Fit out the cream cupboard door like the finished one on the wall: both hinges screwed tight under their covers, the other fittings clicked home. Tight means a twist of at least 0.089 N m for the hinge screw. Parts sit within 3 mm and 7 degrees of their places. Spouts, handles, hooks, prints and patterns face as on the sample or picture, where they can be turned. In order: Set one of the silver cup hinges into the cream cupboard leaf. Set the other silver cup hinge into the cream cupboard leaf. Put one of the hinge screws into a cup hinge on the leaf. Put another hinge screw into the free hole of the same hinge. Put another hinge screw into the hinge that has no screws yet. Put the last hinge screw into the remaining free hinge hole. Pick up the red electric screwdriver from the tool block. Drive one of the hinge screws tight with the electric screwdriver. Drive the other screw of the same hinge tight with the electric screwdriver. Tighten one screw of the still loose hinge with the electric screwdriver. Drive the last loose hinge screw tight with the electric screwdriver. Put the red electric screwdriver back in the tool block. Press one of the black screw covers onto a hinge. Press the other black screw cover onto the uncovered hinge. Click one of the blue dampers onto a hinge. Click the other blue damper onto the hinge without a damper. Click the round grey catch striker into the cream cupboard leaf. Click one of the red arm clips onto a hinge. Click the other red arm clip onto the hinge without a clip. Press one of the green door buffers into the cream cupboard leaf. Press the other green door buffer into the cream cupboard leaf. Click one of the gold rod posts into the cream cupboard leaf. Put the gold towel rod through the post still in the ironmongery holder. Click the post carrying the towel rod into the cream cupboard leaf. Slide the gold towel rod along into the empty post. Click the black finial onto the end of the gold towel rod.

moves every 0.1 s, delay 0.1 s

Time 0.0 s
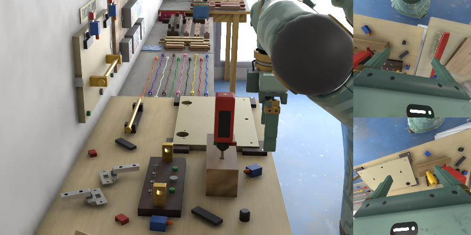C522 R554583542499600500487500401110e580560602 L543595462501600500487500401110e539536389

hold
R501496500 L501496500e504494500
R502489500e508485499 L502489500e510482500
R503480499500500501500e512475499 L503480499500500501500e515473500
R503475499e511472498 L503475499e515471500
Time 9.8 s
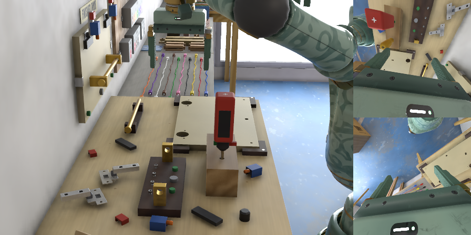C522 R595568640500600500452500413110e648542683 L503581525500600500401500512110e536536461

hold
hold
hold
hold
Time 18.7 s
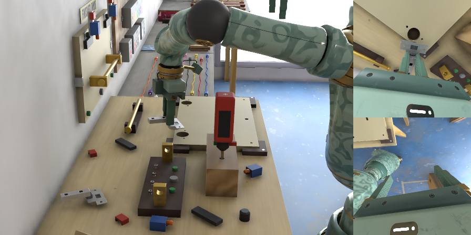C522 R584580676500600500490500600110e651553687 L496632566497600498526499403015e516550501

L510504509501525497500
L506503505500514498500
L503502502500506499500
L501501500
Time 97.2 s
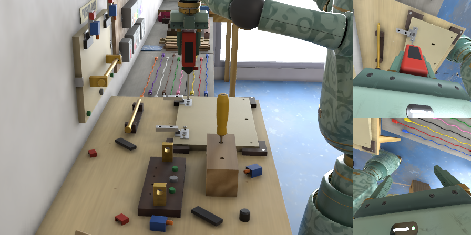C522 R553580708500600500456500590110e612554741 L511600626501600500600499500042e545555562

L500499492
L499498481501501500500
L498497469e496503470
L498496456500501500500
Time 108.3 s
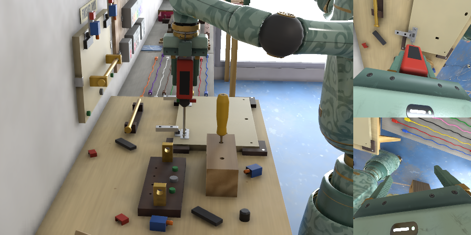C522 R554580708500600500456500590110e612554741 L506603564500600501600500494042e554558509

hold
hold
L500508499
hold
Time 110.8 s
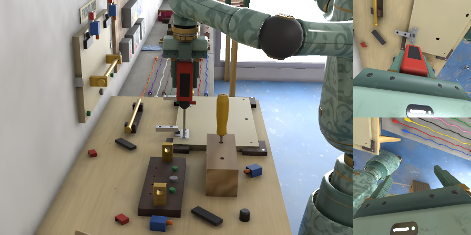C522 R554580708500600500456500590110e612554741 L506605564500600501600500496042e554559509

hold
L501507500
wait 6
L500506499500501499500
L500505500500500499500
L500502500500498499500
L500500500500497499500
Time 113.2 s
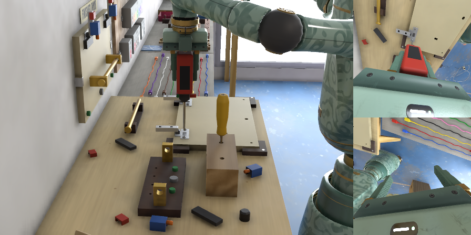C522 R553580708500600500456500590110e612553741 L506600564501600501600499500042e554556510

L499497491
L496495479
L494492465500501500500
L497489452500502500500
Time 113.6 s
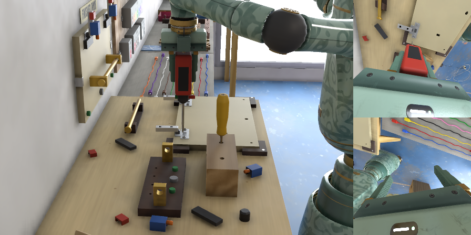C522 R553580708500600500456500590110e612554741 L505599557501600501600499500042e556556508

L503487444
L511485440500502501500
L518485440
L521485441499502500500
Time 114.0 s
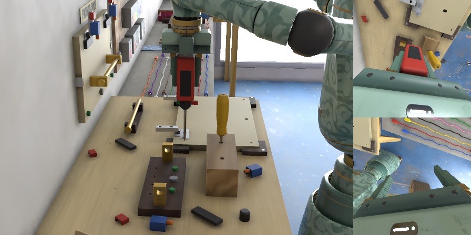C522 R553580708500600500456500590110e612554741 L507593532499600502600501497042e566554496

L523486444499502499500
L528488454500502499500
L531491467
L529496483499501500500
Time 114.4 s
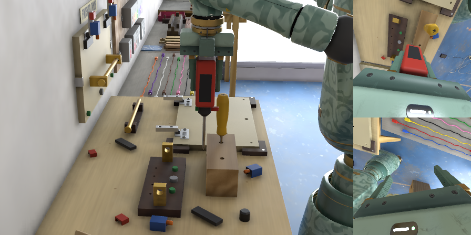C522 R553580708500600500456500590110e612554741 L518588510500600502600500494042e581554484

L524501496
L515503502
L506502502
L502500501
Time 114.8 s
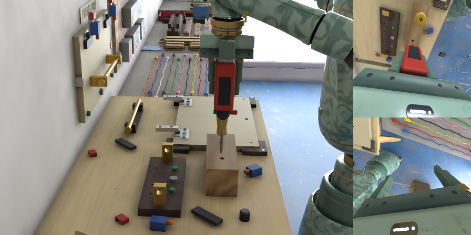C522 R553580708500600500456500590110e612554741 L526589508499600501600501493042e589558479

hold
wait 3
L501500501
L501502501
L501506501
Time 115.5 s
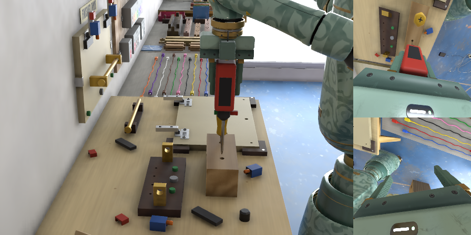C522 R553580708500600500456500590110e612554741 L526590508500600501600500494042e589558479

L501509501
L501511500
L501514500
L501520500
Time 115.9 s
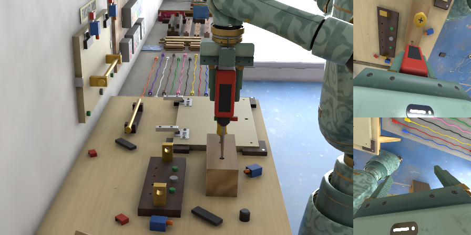C522 R553580708500600500456500590110e612554741 L526593508500600501600500493042e590560478

L501525500
L501524500
L501520500
L501512500
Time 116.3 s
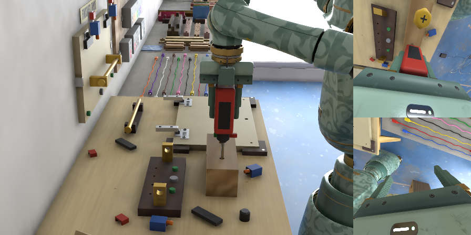C522 R553580708500600500456500590110e612554741 L526603508500600501600500493042e591563477

L501505501
L501501501
hold
hold
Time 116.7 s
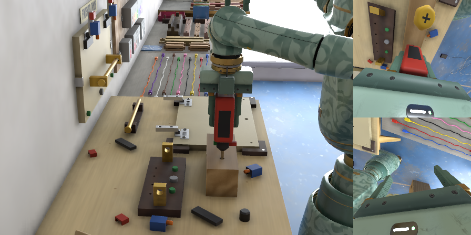C522 R553580708500600500456500590110e612554741 L526609508500600501600500494042e592564477

L500500500501500500518
hold
hold
hold
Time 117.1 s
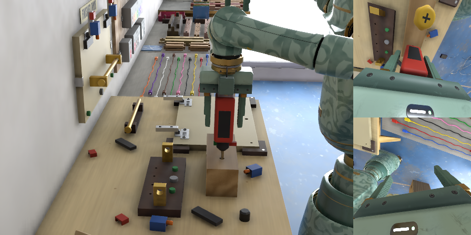C522 R553580708500600500456500590110e612554741 L526609508500600501600500494060e592564477

L501498500
L501496500
L500490500
L500481500
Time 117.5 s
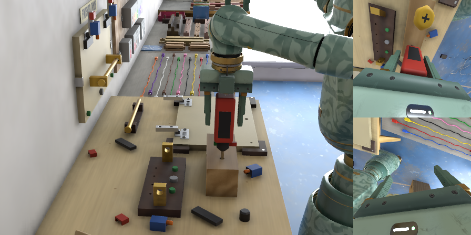C522 R553580708500600500456500590110e612554741 L526607508500600502600500494060e592564477

L500472500
L500464499
L499463495500499500503
L497468489
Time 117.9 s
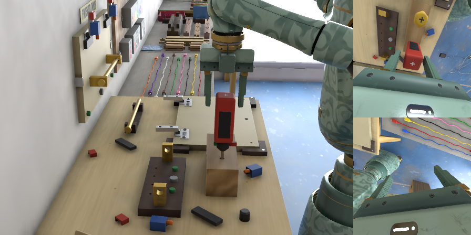C522 R553580708500600500456500590110e612554741 L526594508499600502600501494060e591561478

L494477479499494499507
L490487467499485499500
L488495459500474500507
L487499456500464500500
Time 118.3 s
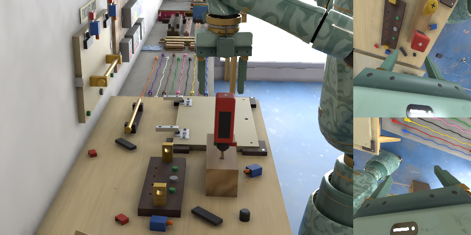C522 R553580708500600500456500590110e612554741 L523586499500600502600500505070e589557479

L487502456499458500507
L488504459499455500500
L490512466499454500500
L493523476499454500500
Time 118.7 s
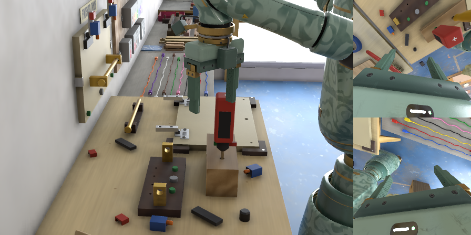C522 R553580708500600500456500590110e612554741 L517587479500600502574498567084e586557481

L496534485499453500500
L499544493499453500500
L501549498499454500503
L501549500500454500500
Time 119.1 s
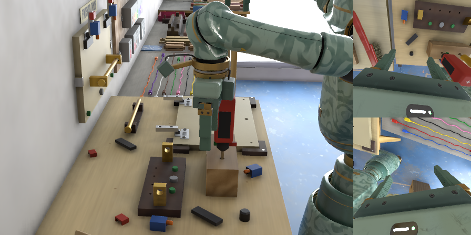C522 R553580708500600500456500590110e612554741 L515604473500600502512498599085e586563480

L500548500500455501500
L500548500500456501500
L501543500500462500500
L501535500500472500500
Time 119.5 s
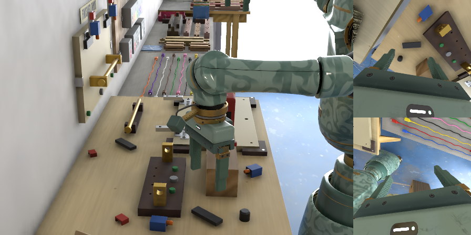C522 R553580708500600500456500590110e612554741 L515623473500600502454499589087e588570479

L501523500500483500500
L501511500500492500500
L500504500500497501500
hold
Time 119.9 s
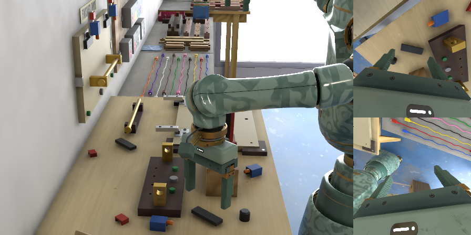C522 R553580708500600500456500590110e612554741 L515634474501600502430499571087e588573479

hold
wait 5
L501503500
L501507500
L500513499499501500500
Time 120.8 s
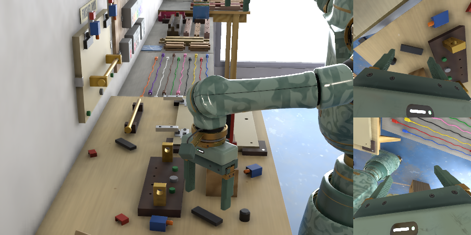C522 R553580708500600500456500590110e612554741 L515635473500600502430499571087e588573479

L500518499
L500519500
L500517500
L500511500
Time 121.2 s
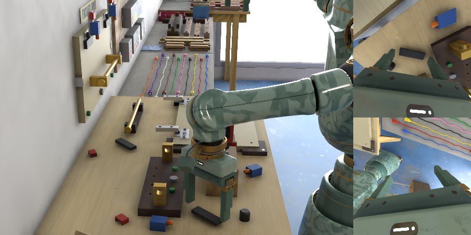C522 R553580708500600500456500590110e612554741 L515642473500600501430499572087e587575479

L501505500500500500478
hold
L500500500
L500500500
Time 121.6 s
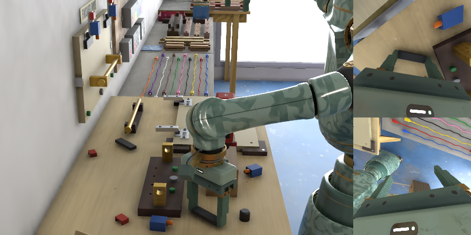C522 R553580708500600500456500590110e612554741 L515646473500600501430499572069e586576479

hold
L501500500500500500494
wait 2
L500499500
L500496500
L500490500
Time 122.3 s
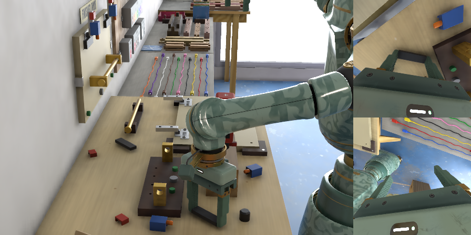C522 R553580708500600500456500590110e612554741 L515646473500600501430499572069e586576480

L500484501500501500500
L498479504500503500500
L496476508500505500500
L490475520500512500500e490491504
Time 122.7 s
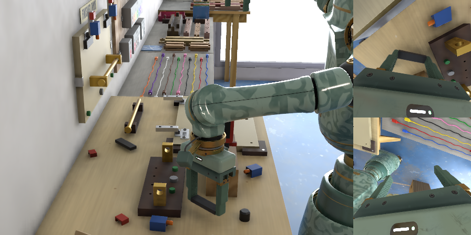C522 R553580708500600500456500590110e612554741 L515638474500600501433499574069e587574479

L483476533500519499500
L479478543500523499500
L478481551500525500500
L482486556501522500500
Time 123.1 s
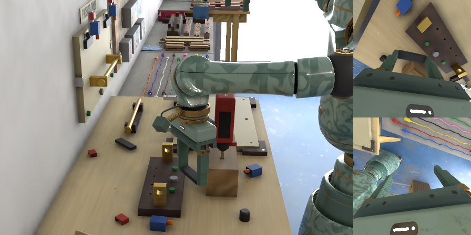C522 R553580708500600500456500590110e612553741 L507628490501600501457500590069e581571483

L487491558501517500500
L490496560500513500500
L493498562500510500500
L494499562501508500500
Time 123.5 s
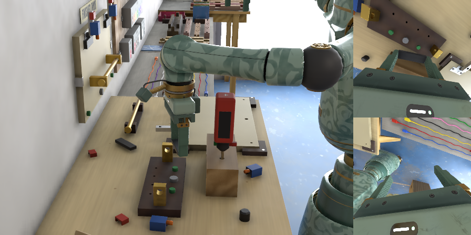C522 R553580708500600500456500590110e612553741 L501625516501600500481500598069e571570490

L495500562501508500500e477498523
L495500562501508500500
L495499562500508500500
L496500561500507500500
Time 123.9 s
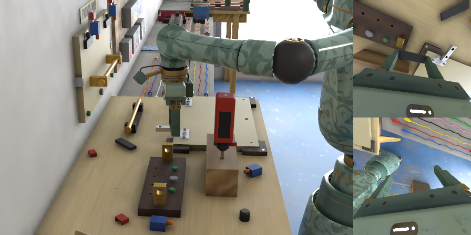C522 R553580708500600500456500590110e612554741 L499625543502600500493500600069e560570500

L499502558501507501500
L507508548501506501500
L515514536501504500500
L518517521501503500500
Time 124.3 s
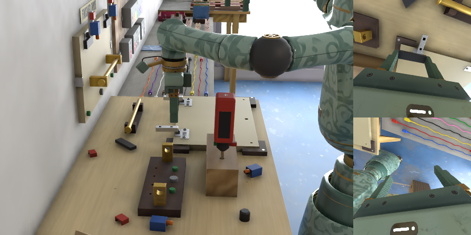C522 R553580708500600500456500590110e612554741 L500627566501600500503500600069e551571513

L518518509
L513512503
L506506500
hold
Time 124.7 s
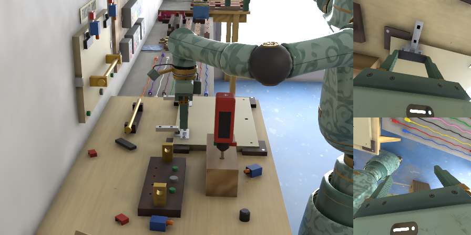C522 R553580708500600500456500590110e612554741 L506634571501600501505499600069e551575513

hold
hold
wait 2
L500502500
L500505500
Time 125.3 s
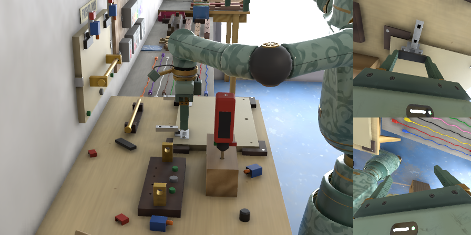C522 R553580708500600500456500590110e612554741 L506634571501600501505499600069e551576513

L501510500
L501514500
L501514499
L501511499
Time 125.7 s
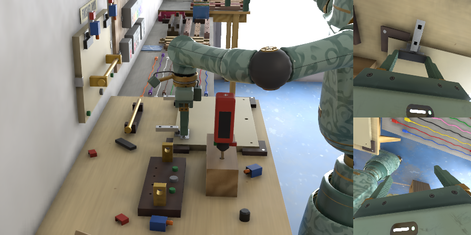C522 R553580708500600500456500590110e612554741 L506639571501600501505499600069e551578514

L500508500
L500508500
L501510500500500500500
L501513500
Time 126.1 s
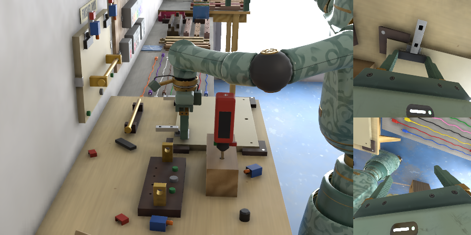C522 R554580708500600500456500590110e612554741 L506641570500600501505499600069e551579514

L501514500
L501514500
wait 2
L501511500
L501507500
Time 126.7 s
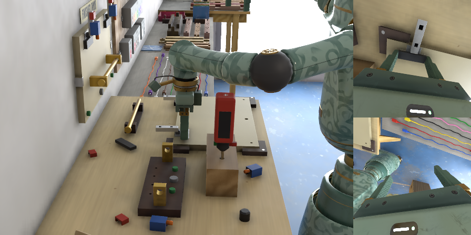C522 R554580708500600500456500590110e611554741 L506641570500600500504500600069e551580514

L501504500
L501501500500500499513
L501500500
hold
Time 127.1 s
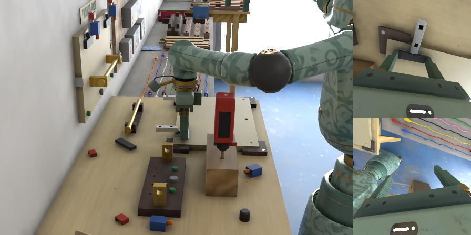C522 R553580708500600500456500590110e612554741 L506642570501600500505500600082e551579514

hold
hold
L500498500
L500496500
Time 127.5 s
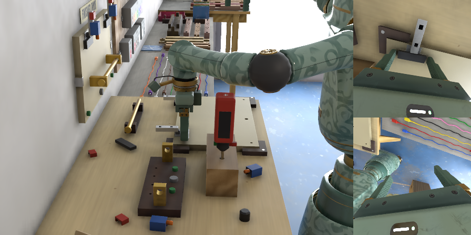C522 R553580708500600500456500590110e612554741 L506641571501600500505500600082e551579514

L500491500
L500486500
L498481499500498501500
L493480498499496502500
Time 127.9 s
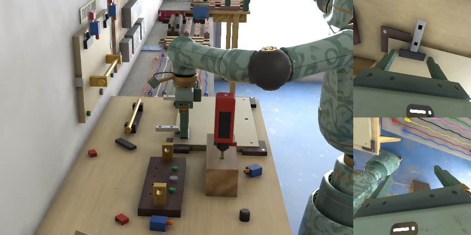C522 R553580708500600500456500590110e612554741 L506638570501600500505500600082e551577514

L480484495496490505500
L467490492494482508503
L454495489493475512500
L445499486493471516500
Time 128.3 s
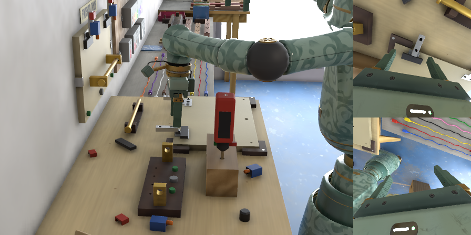C522 R553580708500600500456500590110e612554741 L498631568495600495488505599082e549573517

L443501485494470518500
L446502487495471518500
L458504490496477515500
L471506493498485512500
